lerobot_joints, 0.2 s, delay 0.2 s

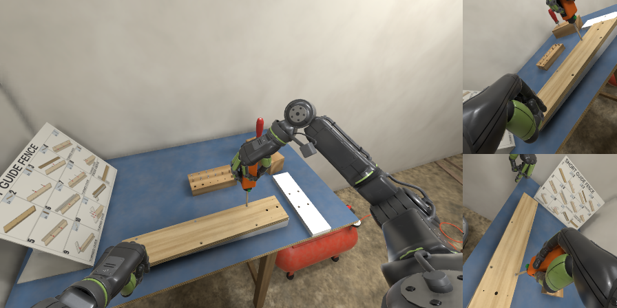R joints 37 52 -18 99 89 -90 -47, 456 -289 1009, 5 0 -100, 30 95 1, 15, tips 5 28 122, 20 39 115, 5 78 128, -12 80 121, -31 65 109. L joints 14 26 -38 135 17 -75 20, 377 36 939, 21 -17 -96, -79 55 -26, 0, tips 21 -44 80, 17 -48 124, 6 -44 75, -10 -40 66, -22 -38 59. Torso joints 467. Base. Camera 94 -39 1448, 70 -36 -62, -45 -89 0
{"right_j1.pos": 37.2, "right_j2.pos": 52.4, "right_j3.pos": -17.8, "right_j4.pos": 98.7, "right_j5.pos": 89.3, "right_j6.pos": -89.9, "right_j7.pos": -47.1, "right_grip.pos": 16, "right_thumb_x.pos": 4.9, "right_thumb_y.pos": 28.4, "right_thumb_z.pos": 122.2, "right_index_x.pos": 19.8, "right_index_y.pos": 39.1, "right_index_z.pos": 114.9, "right_middle_x.pos": 5.4, "right_middle_y.pos": 78.2, "right_middle_z.pos": 127.5, "right_ring_x.pos": -11.9, "right_ring_y.pos": 80.1, "right_ring_z.pos": 120.9, "right_little_x.pos": -31.2, "right_little_y.pos": 64.8, "right_little_z.pos": 109.0, "left_j1.pos": 13.9, "left_j2.pos": 25.8, "left_j3.pos": -38.5, "left_j4.pos": 135.2, "left_j5.pos": 17.3, "left_j6.pos": -75.2, "left_j7.pos": 20.3, "left_grip.pos": 0, "left_thumb_x.pos": 20.6, "left_thumb_y.pos": -44.1, "left_thumb_z.pos": 80.5, "left_index_x.pos": 17.2, "left_index_y.pos": -47.8, "left_index_z.pos": 124.5, "left_middle_x.pos": 6.1, "left_middle_y.pos": -43.6, "left_middle_z.pos": 74.7, "left_ring_x.pos": -9.8, "left_ring_y.pos": -40.2, "left_ring_z.pos": 66.4, "left_little_x.pos": -22.3, "left_little_y.pos": -38.5, "left_little_z.pos": 59.4, "t1.pos": 467.1, "forward.pos": 0.0, "left.pos": 0.0, "turn_left.pos": 0.0}

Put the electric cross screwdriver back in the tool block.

{"right_j1.pos": 38.2, "right_j2.pos": 52.5, "right_j3.pos": -17.8, "right_j4.pos": 98.7, "right_j5.pos": 89.8, "right_j6.pos": -90.9, "right_j7.pos": -44.8, "right_grip.pos": 1, "right_thumb_x.pos": 22.0, "right_thumb_y.pos": 80.2, "right_thumb_z.pos": 90.1, "right_index_x.pos": 19.9, "right_index_y.pos": 38.1, "right_index_z.pos": 114.3, "right_middle_x.pos": 4.8, "right_middle_y.pos": 46.8, "right_middle_z.pos": 117.0, "right_ring_x.pos": -12.3, "right_ring_y.pos": 72.0, "right_ring_z.pos": 120.4, "right_little_x.pos": -27.5, "right_little_y.pos": 62.2, "right_little_z.pos": 108.5, "left_j1.pos": 13.9, "left_j2.pos": 25.8, "left_j3.pos": -38.5, "left_j4.pos": 135.2, "left_j5.pos": 17.3, "left_j6.pos": -75.3, "left_j7.pos": 20.3, "left_grip.pos": 0, "left_thumb_x.pos": 20.5, "left_thumb_y.pos": -44.2, "left_thumb_z.pos": 80.5, "left_index_x.pos": 16.7, "left_index_y.pos": -47.7, "left_index_z.pos": 124.4, "left_middle_x.pos": 6.1, "left_middle_y.pos": -43.0, "left_middle_z.pos": 74.9, "left_ring_x.pos": -9.9, "left_ring_y.pos": -40.3, "left_ring_z.pos": 66.7, "left_little_x.pos": -21.8, "left_little_y.pos": -38.4, "left_little_z.pos": 60.1, "t1.pos": 466.8, "forward.pos": 0.0, "left.pos": 0.0, "turn_left.pos": 0.0}
